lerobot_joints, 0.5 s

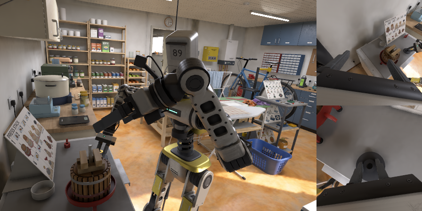R joints 79 89 -112 132 -135 37 39, 364 -295 4, 50 22 -84, 39 -92 -1, 35. L joints 90 42 -34 71 -87 94 -34, 561 250 431, 49 -64 -60, -85 -49 -18, 110. Torso joints 462. Base. Camera 766 631 601, -64 -72 -28, -76 65 7
{"right_j1.pos": 78.9, "right_j2.pos": 89.0, "right_j3.pos": -112.2, "right_j4.pos": 131.5, "right_j5.pos": -135.2, "right_j6.pos": 37.1, "right_j7.pos": 38.6, "right_grip.pos": 32, "left_j1.pos": 90.2, "left_j2.pos": 42.5, "left_j3.pos": -33.5, "left_j4.pos": 71.0, "left_j5.pos": -87.3, "left_j6.pos": 94.3, "left_j7.pos": -34.2, "left_grip.pos": 100, "t1.pos": 462.4, "forward.pos": 0.0, "left.pos": 0.0, "turn_left.pos": 0.0}

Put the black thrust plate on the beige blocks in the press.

{"right_j1.pos": 88.4, "right_j2.pos": 83.2, "right_j3.pos": -99.1, "right_j4.pos": 137.4, "right_j5.pos": -118.1, "right_j6.pos": 55.2, "right_j7.pos": 39.1, "right_grip.pos": 23, "left_j1.pos": 90.1, "left_j2.pos": 42.6, "left_j3.pos": -33.5, "left_j4.pos": 71.1, "left_j5.pos": -87.3, "left_j6.pos": 94.3, "left_j7.pos": -34.2, "left_grip.pos": 100, "t1.pos": 462.5, "forward.pos": -0.1, "left.pos": 0.0, "turn_left.pos": 0.0}
